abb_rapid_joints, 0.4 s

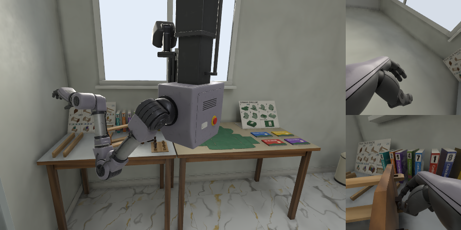R joints 25 7 82 11 -52 46, 691 -291 875, 42 49 -76, 81 -58 8, 0, tips 15 37 124, 21 57 125, 5 45 63, -12 43 56, -28 40 50. L joints 31 13 132 6 -74 0, 577 316 1223, 79 11 -61, -62 12 -78, 42, tips 15 -18 124, 23 -75 126, 5 -75 125, -13 -76 122, -34 -76 110. Torso joints 419. Base. Camera -435 702 1438, 59 -76 -28, -78 -62 2
T_ROB_R: MoveAbsJ [25.4,7.0,82.1,11.1,-51.9,46.1], vmax, fine, tool0;
T_ROB_R: g_MoveTo 0.0;
T_ROB_R: Set_thumb [14.6,36.7,123.9];
T_ROB_R: Set_index [21.3,56.9,125.2];
T_ROB_R: Set_middle [5.0,44.9,63.1];
T_ROB_R: Set_ring [-11.8,42.8,55.8];
T_ROB_R: Set_little [-27.7,40.0,50.5];
T_ROB_L: MoveAbsJ [31.1,12.9,131.9,5.9,-73.6,0.1], vmax, fine, tool0;
T_ROB_L: g_MoveTo 42.1;
T_ROB_L: Set_thumb [15.0,-18.1,124.4];
T_ROB_L: Set_index [23.0,-75.2,125.7];
T_ROB_L: Set_middle [5.0,-75.2,125.2];
T_ROB_L: Set_ring [-13.3,-75.6,121.7];
T_ROB_L: Set_little [-34.1,-76.1,109.8];
Set_torso [419.0];
Set_base [0.0,0.0,0.0];

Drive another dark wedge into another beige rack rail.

T_ROB_R: MoveAbsJ [33.0,7.3,74.9,12.3,-62.9,46.8], vmax, fine, tool0;
T_ROB_R: g_MoveTo 0.6;
T_ROB_R: Set_thumb [19.4,53.1,117.7];
T_ROB_R: Set_index [20.4,41.7,118.8];
T_ROB_R: Set_middle [5.0,44.9,63.0];
T_ROB_R: Set_ring [-11.7,42.9,55.7];
T_ROB_R: Set_little [-27.3,39.3,50.9];
T_ROB_L: MoveAbsJ [31.1,13.0,132.0,6.0,-73.7,0.2], vmax, fine, tool0;
T_ROB_L: g_MoveTo 42.0;
T_ROB_L: Set_thumb [15.0,-18.2,124.4];
T_ROB_L: Set_index [22.8,-74.6,125.9];
T_ROB_L: Set_middle [5.0,-75.0,125.3];
T_ROB_L: Set_ring [-13.4,-75.0,121.7];
T_ROB_L: Set_little [-34.0,-76.3,109.8];
Set_base [0.3,-0.1,0.0];
